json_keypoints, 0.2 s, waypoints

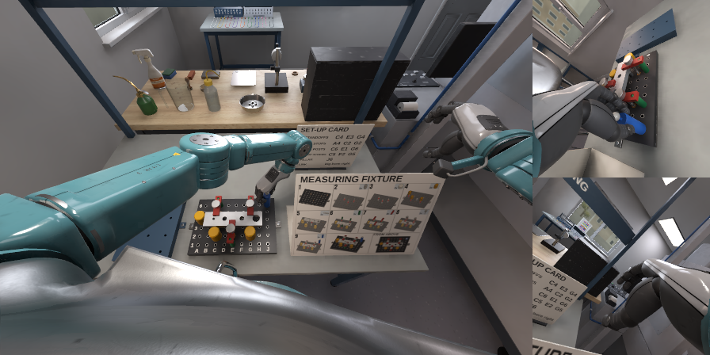R 502 -269 384, 56 0 -83, 83 0 56, 65, tips 15 6 125, 24 87 125, 7 87 126. L 427 100 92, 0 0 -100, 82 -57 0, 20, tips 16 -29 125, 25 -63 125, 7 -65 126. Base. Head 14 53. Camera 97 18 660, 58 15 -80, 25 -97 0
{"right": {"points": [434.5, -268.3, 483.6, 466.5, -268.6, 360.3, 537.2, -268.6, 408.3], "thumb": [15.0, 6.3, 124.6], "index": [24.2, 86.5, 125.5], "middle": [6.6, 86.9, 125.6]}, "left": {"points": [426.8, 100.0, 212.1, 443.3, 88.7, 92.1, 410.3, 111.4, 92.1], "thumb": [16.2, -28.9, 124.9], "index": [24.6, -62.7, 125.4], "middle": [6.5, -65.1, 126.2]}, "base": [0.0, 0.0, 0.000], "head": [0.250, 0.933]}

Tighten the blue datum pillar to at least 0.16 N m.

{"right": {"points": [434.1, -268.6, 483.7, 465.9, -268.9, 360.3, 537.0, -268.9, 408.6], "thumb": [15.1, 6.4, 124.6], "index": [24.2, 86.3, 125.5], "middle": [6.6, 87.1, 125.6]}, "left": {"points": [425.2, 98.5, 213.1, 446.0, 95.8, 93.1, 404.1, 101.3, 93.1], "thumb": [16.2, -27.9, 124.9], "index": [24.6, -64.7, 125.3], "middle": [6.5, -67.1, 126.2]}, "base": [-0.1, 0.1, 0.000]}
